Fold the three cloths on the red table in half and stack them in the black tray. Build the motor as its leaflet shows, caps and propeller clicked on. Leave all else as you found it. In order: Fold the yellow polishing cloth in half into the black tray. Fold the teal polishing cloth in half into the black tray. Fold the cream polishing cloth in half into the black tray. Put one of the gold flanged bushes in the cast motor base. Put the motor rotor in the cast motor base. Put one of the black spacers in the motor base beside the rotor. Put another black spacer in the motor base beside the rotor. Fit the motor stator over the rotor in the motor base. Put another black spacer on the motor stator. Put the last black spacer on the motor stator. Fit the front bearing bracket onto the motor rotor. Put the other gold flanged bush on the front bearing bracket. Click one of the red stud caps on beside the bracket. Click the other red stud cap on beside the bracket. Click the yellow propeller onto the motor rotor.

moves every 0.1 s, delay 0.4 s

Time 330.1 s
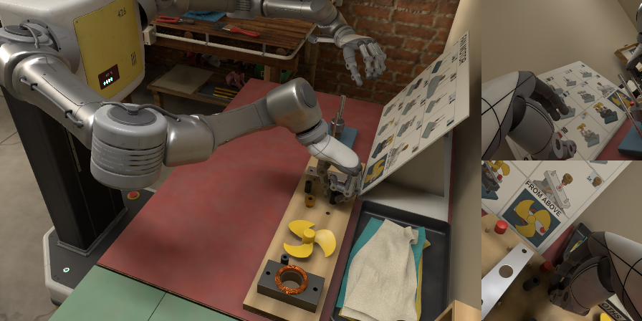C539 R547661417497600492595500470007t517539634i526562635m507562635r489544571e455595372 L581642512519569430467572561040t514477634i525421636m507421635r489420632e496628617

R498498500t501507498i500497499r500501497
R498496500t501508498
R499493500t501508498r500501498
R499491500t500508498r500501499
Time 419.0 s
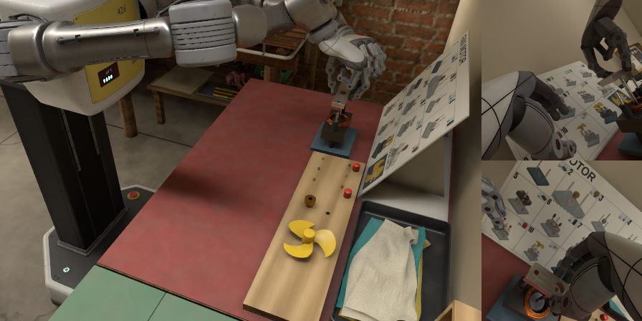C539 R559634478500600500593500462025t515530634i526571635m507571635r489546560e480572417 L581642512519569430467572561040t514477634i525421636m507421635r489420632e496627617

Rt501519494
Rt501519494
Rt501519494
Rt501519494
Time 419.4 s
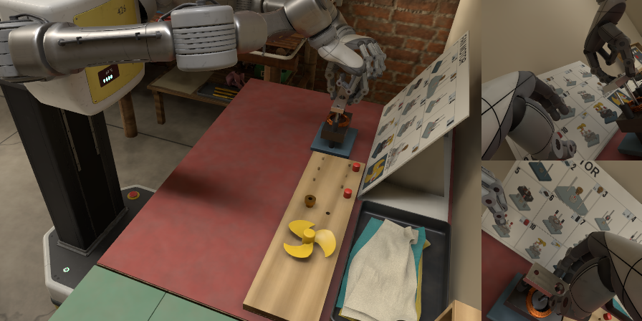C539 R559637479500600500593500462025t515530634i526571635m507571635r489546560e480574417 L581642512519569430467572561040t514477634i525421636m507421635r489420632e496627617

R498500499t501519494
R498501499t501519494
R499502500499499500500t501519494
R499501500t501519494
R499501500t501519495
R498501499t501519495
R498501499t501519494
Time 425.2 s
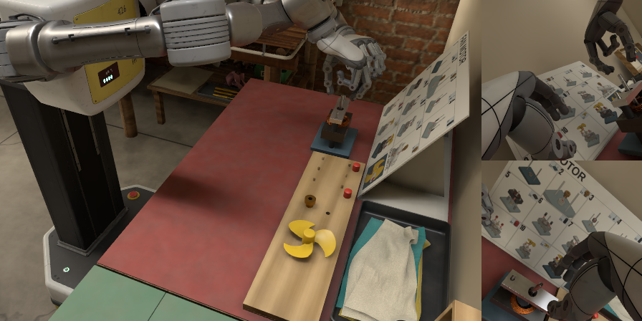C539 R557631473500600499593499463038t514523634i526578635m507578635r489543571e477569412 L581642512519568430467572561040t514477634i525421636m507421635r489420632e496627617

R484511463500498501500t500501500i500499500m500499500e482505469
R484511463500498500500e481505470
R484510463t500498500e479506470
R483510462e478507471
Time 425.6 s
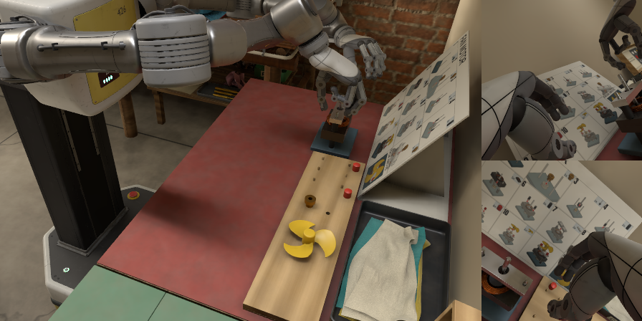C539 R551632458501600500594499466037t514524634i526577635m507578635r489543571e471570396 L581642512519569430467572561040t514477634i525421636m507421635r489420632e496627617

R483510461e477508472
R484511460e476508473
R485513461e476509475
R486514465e478510478
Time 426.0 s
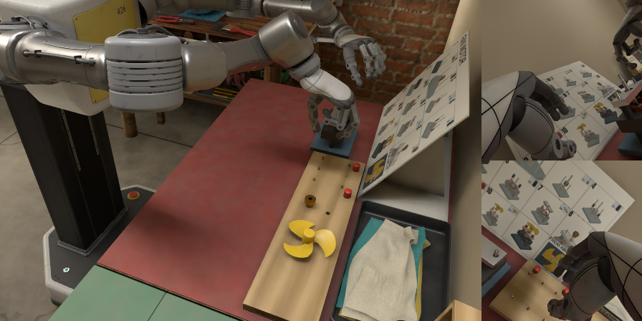C539 R544637441501600500595499469035t514525634i526576635m507576635r489543571e462572383 L581642512519569430467572561040t514477634i525421636m507421635r489420632e496627617

R486516469e481510482
R489517477
R492519483
R494519488
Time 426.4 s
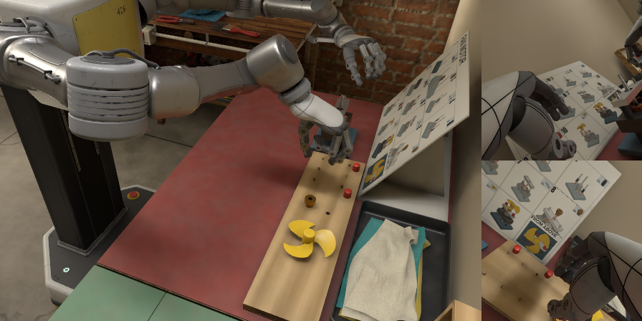C539 R539643425501600500595499469036t514525634i526576635m507577635r489543571e452575371 L581642512519569430467572561040t514477634i525421636m507421635r489420632e496627617

R495520492
R497515495
R498511497
hold
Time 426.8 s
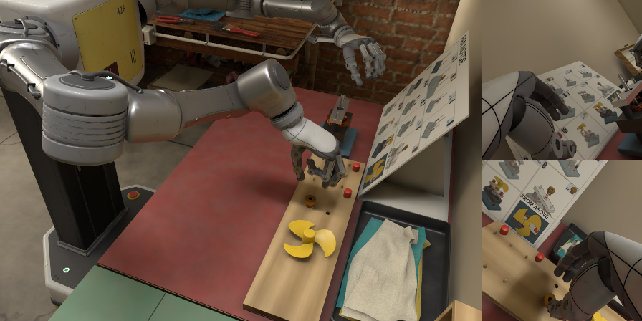C539 R535649417500600500595500469036t514525634i526576635m507577635r489543571e445579365 L581642512519569430467572561040t514477634i525421636m507421635r489420632e496627617

R498501499
hold
hold
R499501500
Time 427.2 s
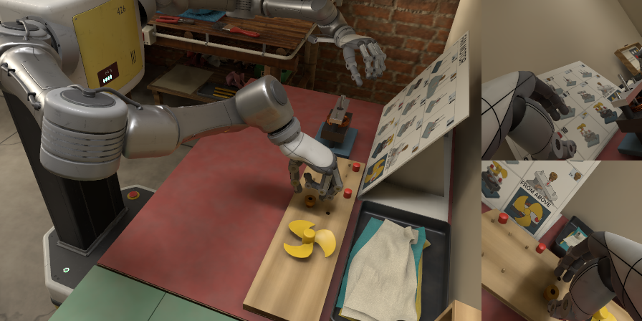C539 R534656414500600500595500469036t514525634i526576635m507577635r489543571e444584363 L581642512519569430467572561040t514477634i525421636m507421635r489420632e496627617

R499503500
R499505500
R499506499
R499507499
R499507500
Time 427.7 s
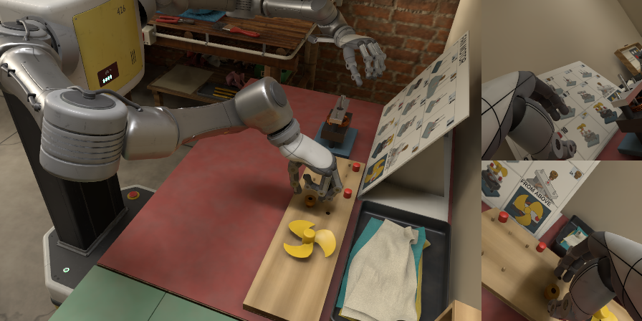C539 R534657414500600500595500469036t514525634i526576635m507577635r489543571e444584363 L581642512519569430467572561040t514477634i525421636m507421635r489420632e496627617

R499505500
R499504500
Re502499502
hold
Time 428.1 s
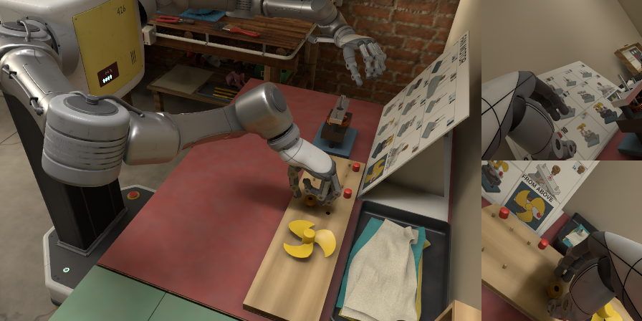C539 R534660414500600500595500469036t514525634i526576635m507577635r489543571e444586363 L581642512519569430467572561040t514477634i525421636m507421635r489420632e496627617

hold
hold
Rt500501500i500498500m500498500
Rt501504500i500495500m500495500
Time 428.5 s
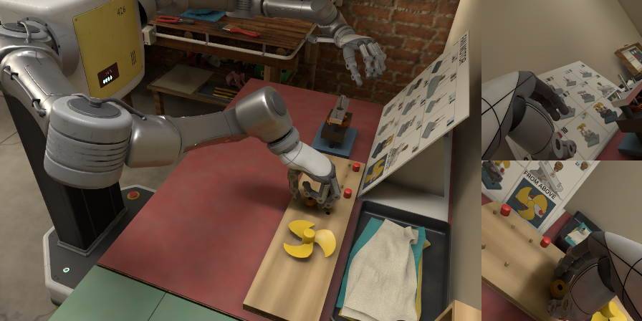C539 R534662414500600500595500469036t514525634i526576635m507577635r489543571e445587364 L581642512519569430467572561040t514477634i525421636m507421635r489420632e496627617

hold
Rt501504500i500495500m500495500
Rt501503500i500495500m500495500
Rt500503500i500495500m500495500
Rt500503500i500495500m500495500
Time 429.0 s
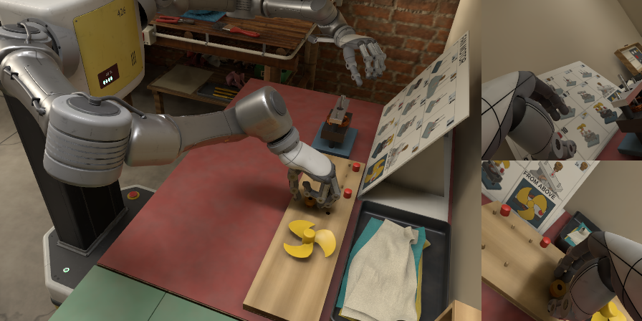C539 R534661414500600500595500469034t514525634i526575635m507576635r489543571e445587364 L581642512519569430467572561040t514477634i525421636m507421635r489420632e496628617

Rt501503500i500495500m500495500
Rt501504500i500495500m500495500
Rt500501500i500499500m500499500
Rt500506499i499498499m500498499r500500499
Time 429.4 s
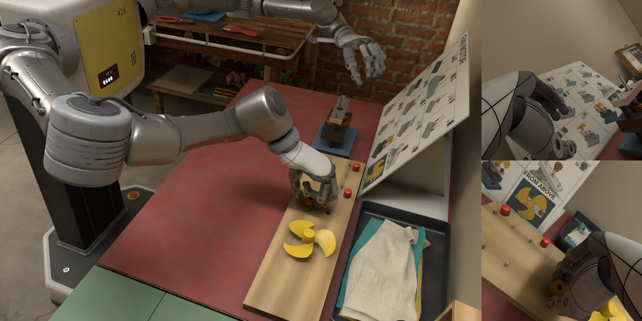C539 R534661414500600500595500469022t515530634i526568635m507568635r489543571e445587364 L581642512519569430467572561040t514477634i525421636m507421635r489420632e496628617

Rt501512497i499496498m500496497r500500497
Rt501515496i498493498m500494497
Rt501514496r500500497
Rt501514496i498492497m499492497r500500497
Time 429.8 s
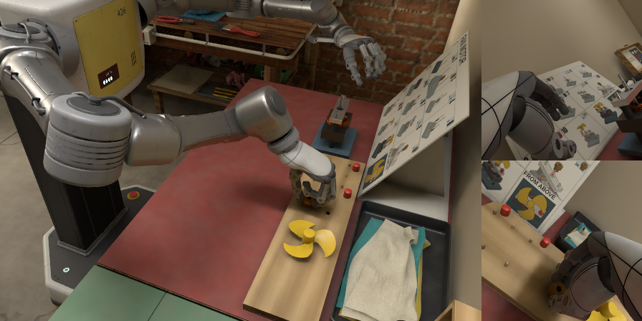C539 R534661414500600500595500469017t515531634i526564636m507564636r489543571e445587364 L581642512519569430467572561040t514477634i525421636m507421635r489420632e496628617

Rt501514496i499492497r500500497
Rt501514496r500500497
Rt501514496r500501497
R499496499t501514496r500501497
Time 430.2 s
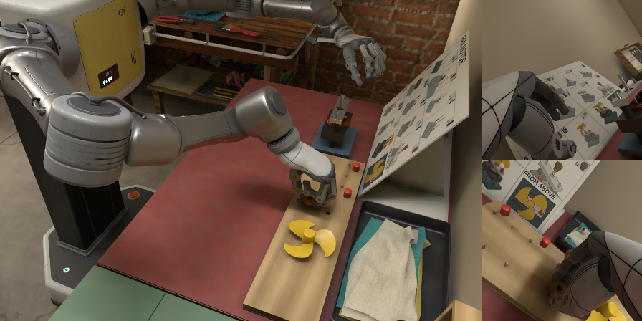C539 R534661414500600500595500469015t516533634i526564636m507565635r489543569e445587364 L581642512519569430467572561040t514477634i525421636m507421635r489420632e496628617

R499493499t501514496r500501497
R499488500t501514496m500494498r500501498
R499484501t501514496r500501498
R500479503t501514496r500501499
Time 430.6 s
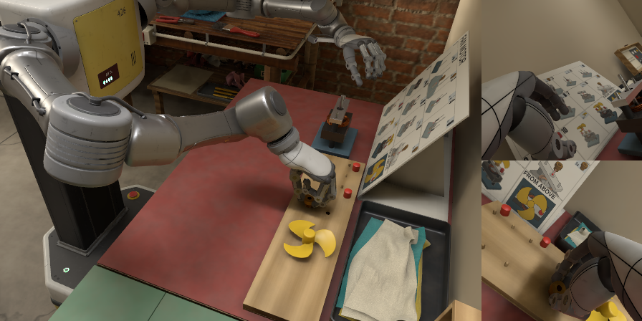C539 R534661414500600500595500469015t516533634i526564635m506564635r489543565e445587364 L581642512519569430467572561040t514477634i525421636m507421635r489420632e496628617

R501475505t500514496m500493497r500502499
R503473509500499500500t500514496
R504473513500498501500t500514496e508483508
R506473519500497500500t500514496e512483512
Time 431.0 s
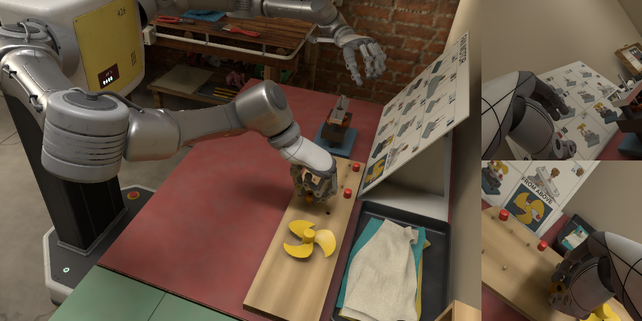C539 R534657414500600500595499469015t516533634i526564635m506564635r489545561e444584364 L581642512519569430467572561040t514477634i525421636m507421635r489420632e496628617

R508474524500496500500t500514496e514484514
R509477527500496500500t500514496e516488516
R510477529500497500500t500514496e518487519
R510480530500497500500t500514496
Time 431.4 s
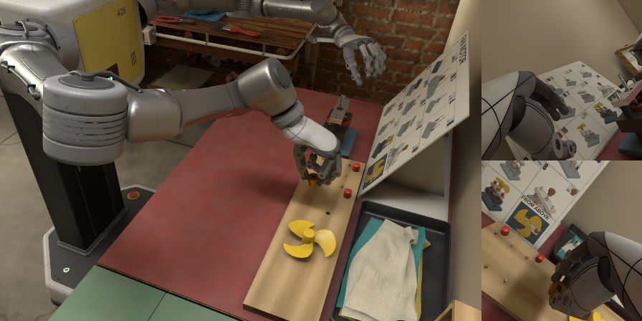C539 R535647418500600500595500470015t516533634i526564635m507564635r489547560e446578366 L581642512519569430467572561040t514477634i525421636m507421635r489420632e496627617

R510482530500497500500t500514496
R510484530501497499500t500514496
R510487529501497499500t500514496
R511487530500497499500t500514496
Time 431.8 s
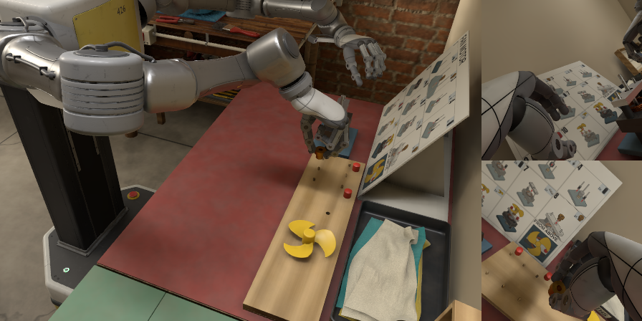C539 R540637429500600500597500475015t516533634i526564635m507564635r489547560e452572372 L581642512519569430467572561040t514477634i525421636m507421635r489420632e496627617

R512488531500496500500t500514496e519492526
R512490532500496500500t500514496
R512491532500497499500t500514496
R511493532500497499500t500514496
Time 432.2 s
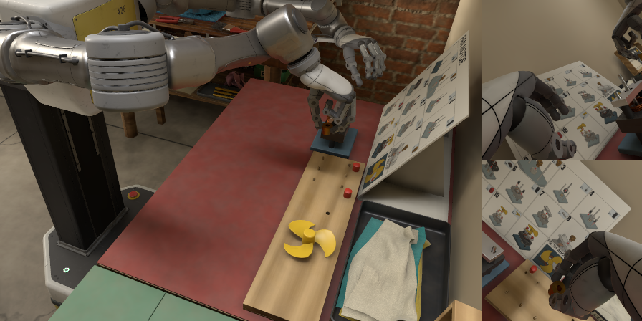C539 R544632440500600500598500479015t516533634i526564635m507564635r489547560e459569380 L581642512519569430467572561040t514477634i525421636m507421635r489420632e496627617

R512495532500497500500t500514496
R512498532500497500500t500514496
R512500531501497499500t500514496
R511500527501497499500t500514496e513502525
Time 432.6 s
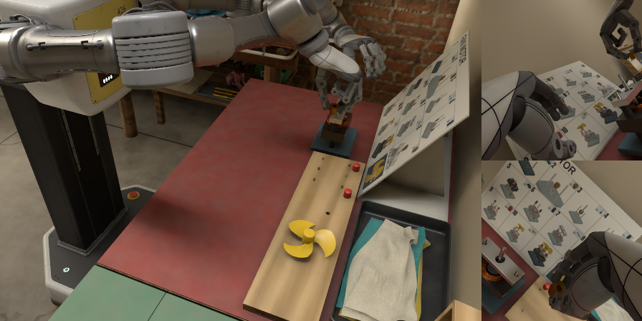C539 R550627455500600500599500484015t516533634i526564635m507564635r489547560e466566390 L581642512519569430467572561040t514477634i525421636m507421635r489420632e496627617

R509500523500497499500t500514496
R507501519t500514496
R505504515t500514496i498493498
R503505509t499514496
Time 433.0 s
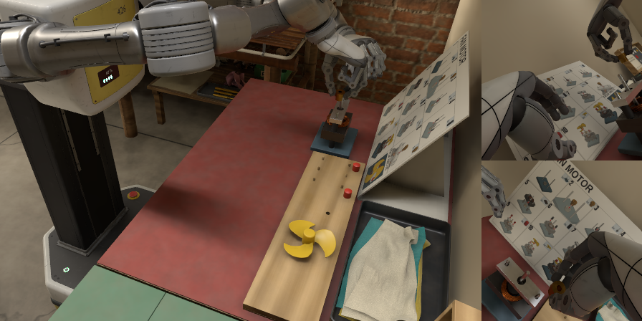C539 R555627468500600500599500488015t516533634i526564635m507564635r489547560e472567401 L581642512519569430467572561040t514477634i525421636m507421635r489420632e496627617

R501504506t499514496
R500502502t499514496
R499500501t499514496
Rt499514496
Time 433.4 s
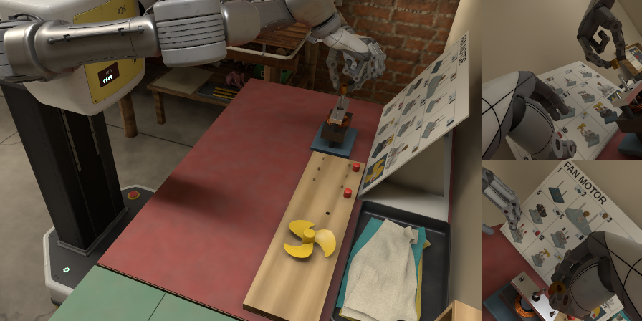C539 R559628477500600500600500491015t516533634i526564635m507564635r489547560e476568409 L581642512519569430467572561040t514477634i525421636m507421635r489420632e496627617

Rt499514496
Rt499514496
R498499499t499514496
R497500499501499500500t499514496
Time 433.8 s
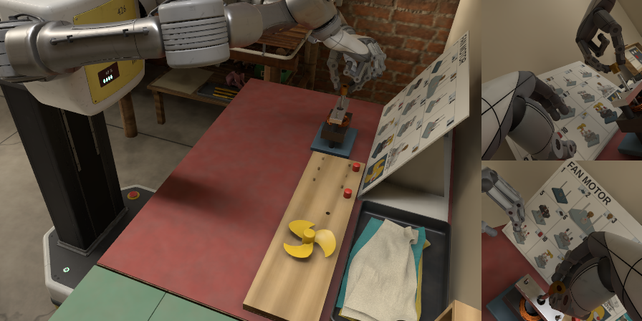C539 R560629478500600500600500491015t516533634i526564636m507564635r489547560e477569411 L581642512519569430467572561040t514477634i525421636m507421635r489420632e496627617

R497501500t499514496
R498501500t499514496
R499502500t499514496
R499502499t499514496
R499502499t499514496
R498502499t499514496
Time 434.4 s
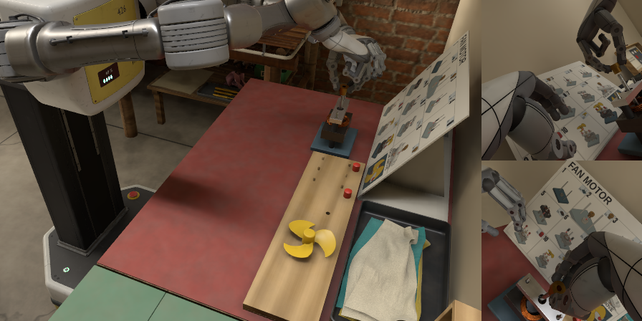C539 R559630478500600501600500492015t516533634i526564636m507564635r489547560e477570410 L581642512519569430467572561040t514477634i525421636m507421635r489420632e496627617

R498503500t498514496
R499503500t498514496
R499502500t498514496
Rt498514496
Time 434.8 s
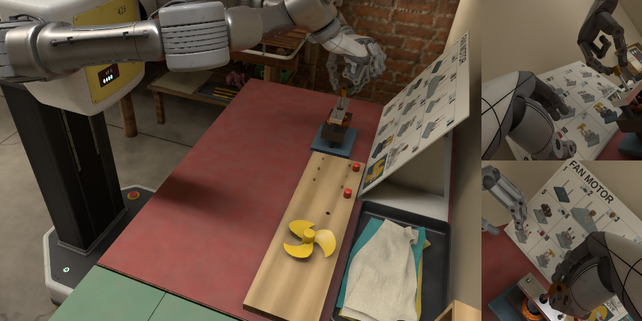C539 R559631479500600501600500492015t516533634i526564636m507564635r489547560e477570410 L581642512519569430467572561040t514477634i525421636m507421635r489420632e496627617

R498499499t498514496
Rt498514496
Rt498514496
Rt498514496
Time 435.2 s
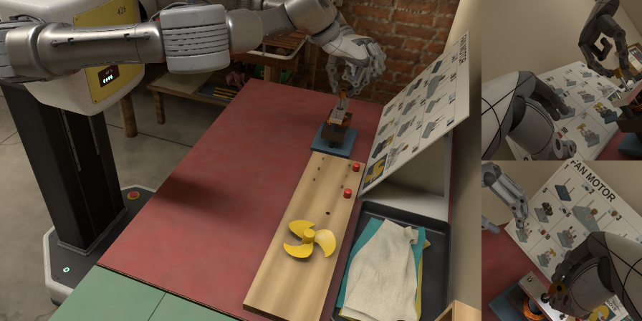C539 R560632479500600501600500492015t516533634i526564636m507564635r489547560e477571410 L581642512519569430467572561040t514477634i525421636m507421635r489420632e496627617

R499500499t499522492i498489496m500490495
R498503499t500529488i497485494m499486493
R498505499500500499500t500530488
R498507499t500529488i497484494m499485493
R499508499t500529489
R499509500t500529489
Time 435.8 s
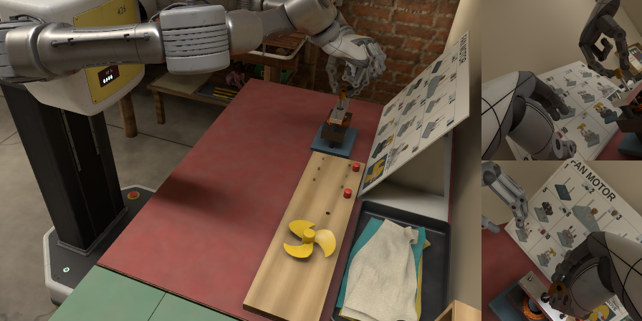C539 R560633478500600501600500492014t516534634i526564636m507564635r489547560e477571410 L581642512519569430467572561040t514477634i525421636m507421635r489420632e496627617

R499508500t500529489
R498506500t500529488
R498504499t499529488
R498503499t499529488
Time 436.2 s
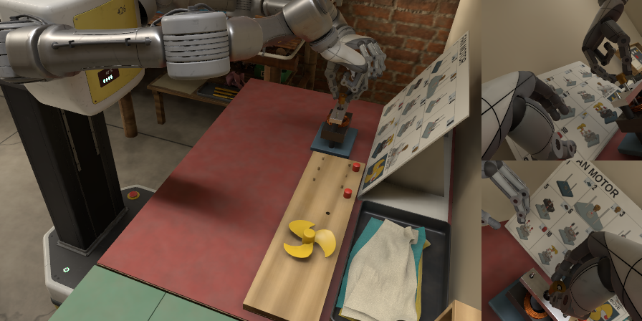C539 R559636478501600501600499492013t516535634i526564636m506563635r489547560e478574409 L581642512519569430467572561040t514477634i525421636m507421635r489420632e496627617

R499503499t499529488
R499502500t499529488
R499502500t499528488
Rt499528488
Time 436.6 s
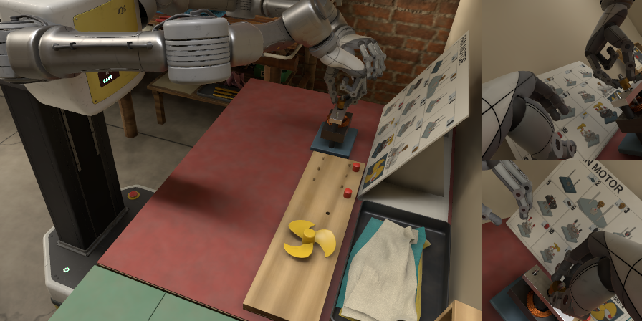C539 R559639478501600501600499492013t516535634i526564636m506563635r489547560e478576409 L581642512519569430467572561040t514477634i525421636m507421635r489420632e496627617

R499502499t499528488i497483493
Rt499528489
Rt499528489
Rt498528489
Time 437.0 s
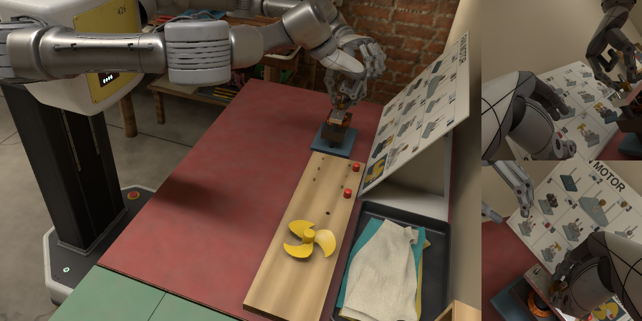C539 R559640478501600501600499492013t516535633i526564636m506563635r489547560e478577409 L581642512519569430467572561040t514477634i525421636m507421635r489420632e496627617

Rt498528489
Rt500537482i494480491m500481490
R498502500t501539481i494478490m500480489
R498503500t501540480
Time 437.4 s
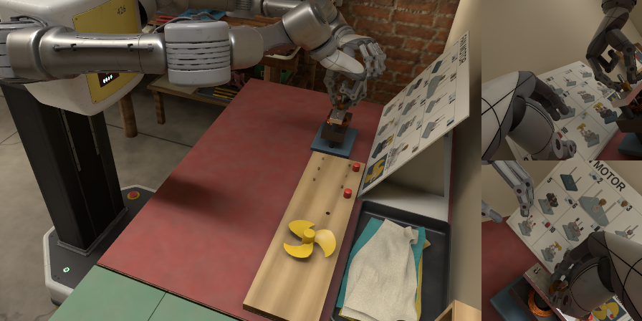C539 R559641478501600501600499492012t516535633i527563635m506563635r489547560e478577409 L581642512519569430467572561040t514477634i525421636m507421635r489420632e496627617

R498504500t501540480e501502502
R499504499t501539481i497476489m505482490e501502502
R499504498t500539481e501502502
R499505498t500538481
